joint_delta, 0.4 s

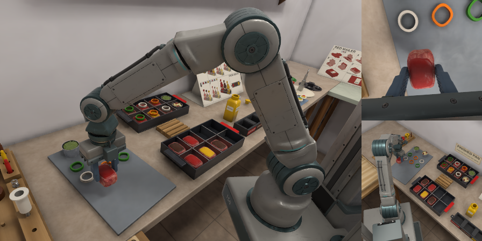R joints 4 30 -11 100 7 51 35, 565 -108 92, 1 0 -100, -80 -61 -1, 47. Torso joints 504. Base. Camera 474 368 578, -19 -83 -53, -98 15 12

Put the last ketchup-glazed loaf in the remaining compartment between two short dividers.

R569411477617493475413496 B500500500
